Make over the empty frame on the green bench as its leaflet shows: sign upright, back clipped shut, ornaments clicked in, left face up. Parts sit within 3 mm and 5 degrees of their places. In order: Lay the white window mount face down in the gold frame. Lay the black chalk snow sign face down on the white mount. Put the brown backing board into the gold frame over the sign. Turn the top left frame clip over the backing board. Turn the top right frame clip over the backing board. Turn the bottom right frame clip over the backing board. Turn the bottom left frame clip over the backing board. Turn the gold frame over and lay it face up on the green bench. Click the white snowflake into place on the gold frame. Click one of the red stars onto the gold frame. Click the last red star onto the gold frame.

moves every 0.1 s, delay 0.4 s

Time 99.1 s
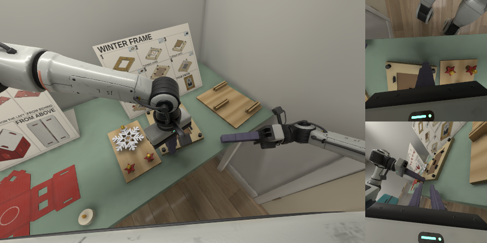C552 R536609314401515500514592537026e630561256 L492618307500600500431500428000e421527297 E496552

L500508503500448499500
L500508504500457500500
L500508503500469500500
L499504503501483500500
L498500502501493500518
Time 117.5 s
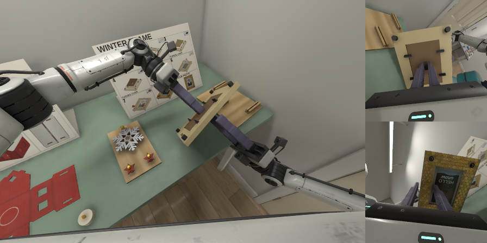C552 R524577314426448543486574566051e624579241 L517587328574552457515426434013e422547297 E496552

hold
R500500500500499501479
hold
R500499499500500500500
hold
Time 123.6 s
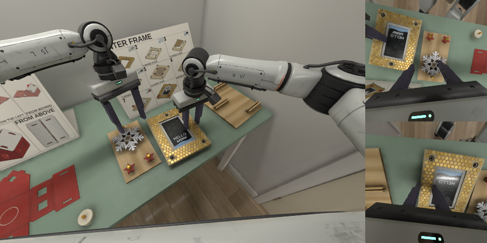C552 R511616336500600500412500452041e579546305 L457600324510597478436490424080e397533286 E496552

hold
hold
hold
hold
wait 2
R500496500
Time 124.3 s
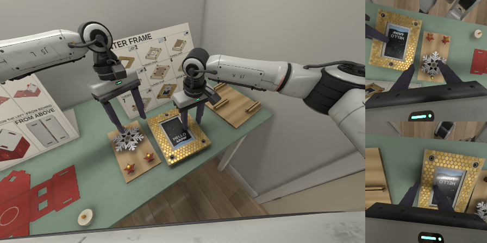C552 R511616336500600500412500452053e579546305 L457600324511597478436490424080e397533286 E496552

R500489500
R501480501
R504475502500500500527 L499500500501501500460
R511477507 L492502502504505501460
R520482514 L484505504507509502460
R530489521 L475508508511514504460
R537494526 L469509511513517504500
R539496525 L472507511512515503500
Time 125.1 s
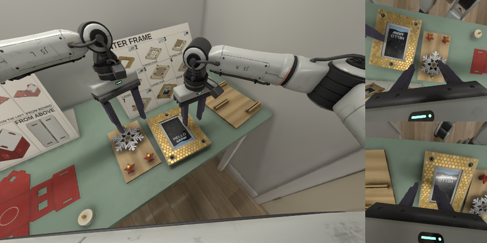C552 R512608337500600500412500452053e581541305 L457600324510597479435491425080e396533286 E496552

R536495522 L479505509508511503500
R527496517 L489502505504506502500
R517497511 L497501502
R508498505
L500500500
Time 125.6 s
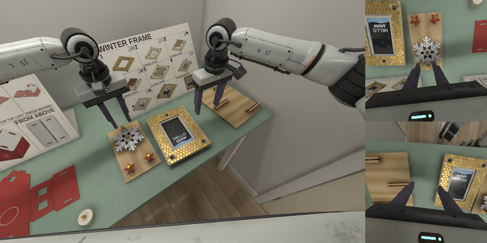C552 R528603347500600500412500452080e588539302 L444603329502600497419500441040e388533280 E496552

hold
hold
L500505500
L500511500
L500518500500499500500
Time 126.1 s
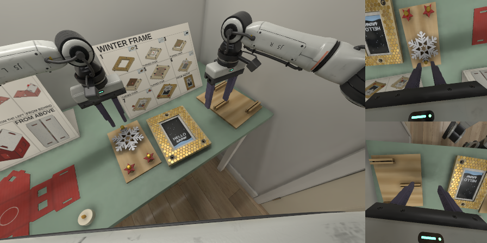C552 R536601352500600500412500452080e591538301 L441604330500600500416500446032e387533278 E496552

L500520500
L500517500
L500511500
hold
L500501500
L500500500500500500468
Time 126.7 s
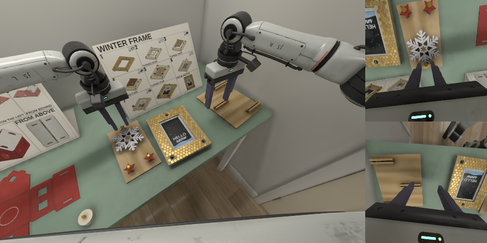C552 R536601352500600500412500452080e591538301 L441611330500600500417500445032e387536279 E496552

hold
hold
hold
hold
hold
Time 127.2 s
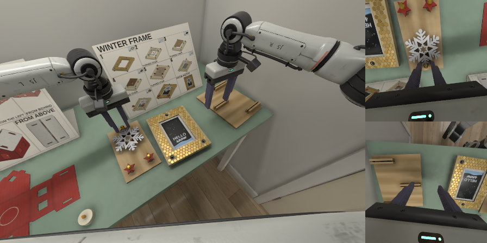C552 R536601352500600500412500452080e591538301 L441614330500600500417500445032e387537279 E496552

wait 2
L500496500
L501491500
L504484502
L509480504500501500500
L520482509500502500500
L533486514500502500500e527490522
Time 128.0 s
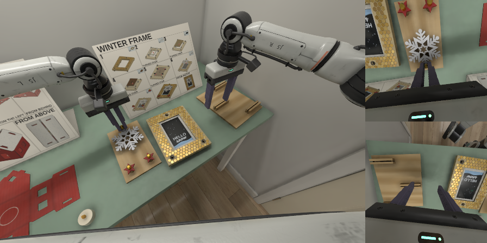C552 R536601352500600500412500452080e591538301 L442612330500600500417500445012e387537279 E496552

L547492519500503500500
L556497523500503500500
L558501524501503500500
L555502524
L545505520501502499500
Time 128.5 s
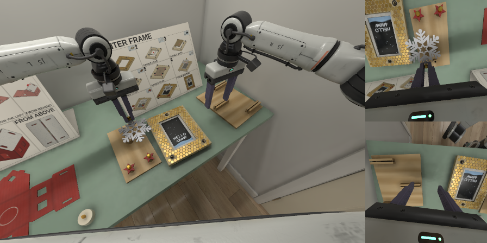C552 R536601352500600500412500452080e591538301 L456603336500600500415500448012e399532288 E496552

L533508515501502499500
L519509509
L508507504
L501504501
hold
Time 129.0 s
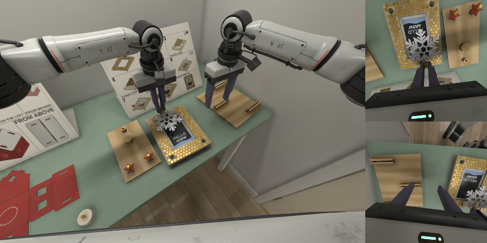C552 R536601352500600500412500452080e591538301 L481605346500600499413500451012e422533298 E496552

hold
hold
L500503500501500501500
L500506501501501501500
L500509501501501501500
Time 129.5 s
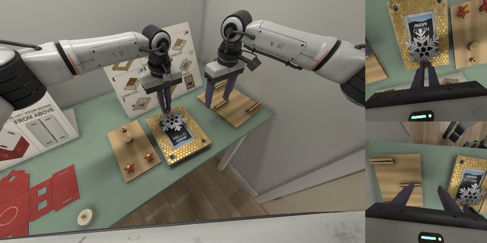C552 R536601352500600500412500452080e591538301 L484607348501600500412501452012e427535299 E496552

L500510501
L500510500
L500509500
L500508500
L500507500
hold
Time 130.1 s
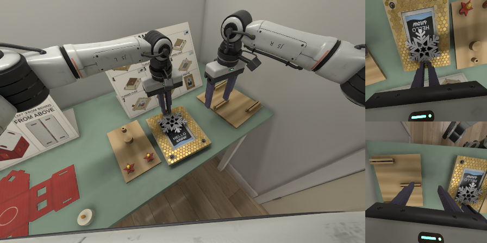C552 R536601352500600500412500452080e591538301 L484611348499600502412500453012e428536299 E496552

R500501501
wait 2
L500504500
L500501500
L500498500
L500496500
L500495500
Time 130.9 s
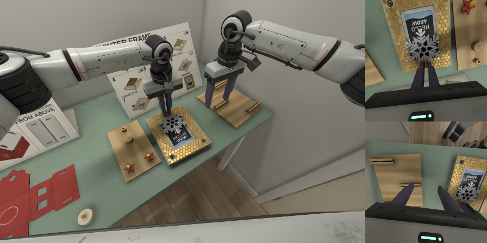C552 R536601353500600500412500452080e591538302 L484613348499600502412500452012e428537299 E496552

hold
hold
hold
L500500500
L500502500
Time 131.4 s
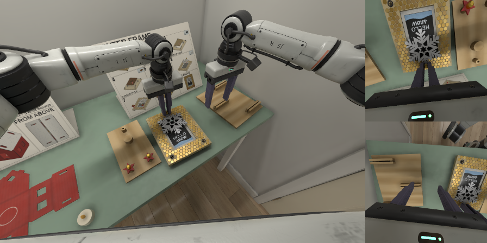C552 R536601352500600500412500452080e591538301 L484612348499600502412500453012e427537299 E496552

hold
L500500500500500500514
hold
hold
hold
hold
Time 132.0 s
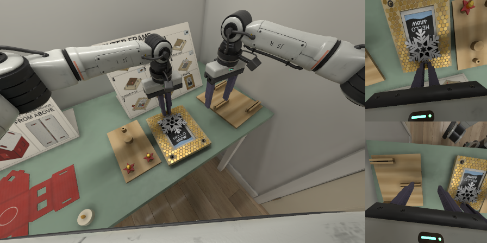C552 R536601352500600500412500452080e591538301 L484612348499600501412500452012e428537299 E496552

L500496500
L500491499
L499485496
L498481491500500500506
L495483480
L492488467
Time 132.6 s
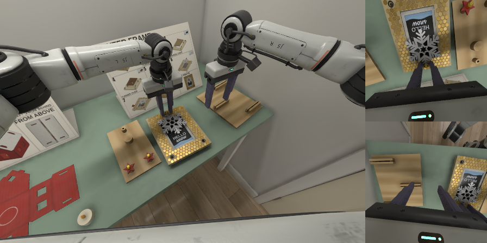C552 R536601352500600500412500452080e591538301 L484611348499600502412500452026e427536299 E496552

L489494455
L487499447499501500500
L486501444
L486502444498500500500
L487502447e475497487
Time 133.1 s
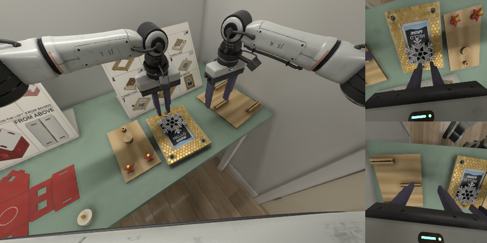C552 R536601352500600500412500452080e591538301 L481603337499600502412500453032e416532296 E496552

L489502452498500499500
L492501465
L495502477498500500500
L498501489
hold
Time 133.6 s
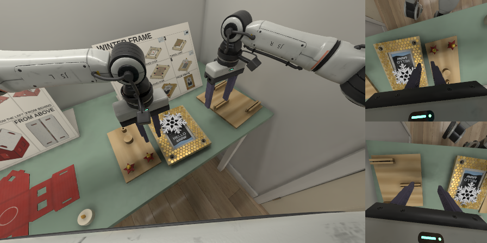C552 R536601353500600500412500452080e591538301 L474604308500600502412501453032e400531288 E496552

hold
hold
L500503500
L500508500
L499513501
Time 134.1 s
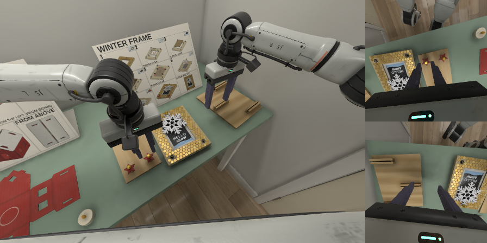C552 R536602353500600500412500452080e591538301 L472604299500600500412500453032e398532287 E496552

L499516501
L500516501
L500514500500501500500
L500510500
L500506500
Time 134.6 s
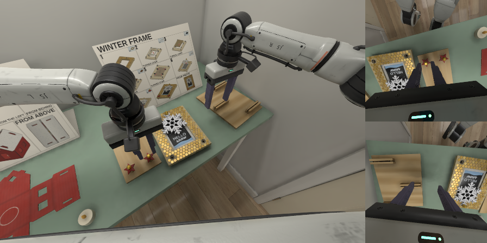C552 R536602353500600500412500452080e591538301 L472607299500600500412500453032e398534287 E496552

L500503500
hold
hold
L500500500500500500468
hold
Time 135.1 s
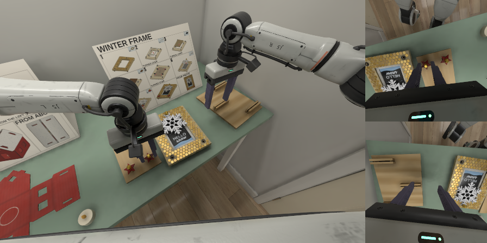C552 R536602352500600500412500452080e591538301 L472614300500600500411500454032e398537287 E496552

hold
hold
hold
hold
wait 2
L500496500
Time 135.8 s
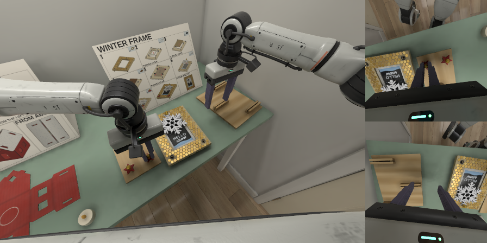C552 R536602352500600500412500452080e591538301 L472614300500600500411500454012e398537287 E496552

L500491500
L502485501
L506481502
L516482505
L527486509500501500500
L540492514500502500500e540494520
L550497516500503500500e549496521
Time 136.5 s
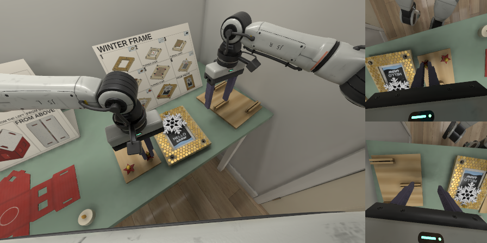C552 R536602352500600500412500452080e591538301 L473608300500600500411500454012e399534288 E496552

L555499518e552498518
L555500518501502499500
L554501518501503499500
L551503517501503499500
L541505514501502499500
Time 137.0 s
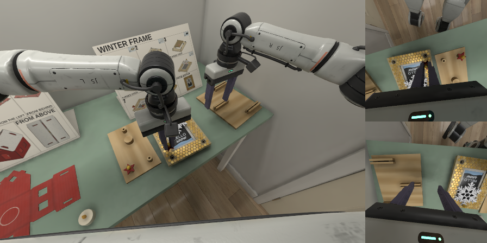C552 R536602352500600500412500452080e591538301 L495604307499600499410499457012e422532298 E496552

L528508510
L515509506
L506508503
hold
hold
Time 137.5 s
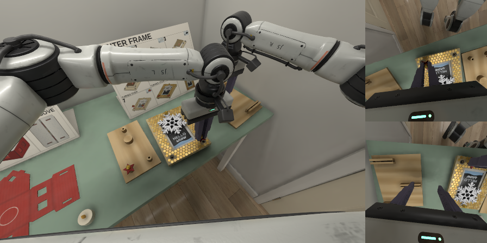C552 R536601352500600500412500452080e591538301 L518605314500600499408499460012e443533300 E496552

hold
L499503500
L499506500500501500500
L499509500
L500510500
L500510500
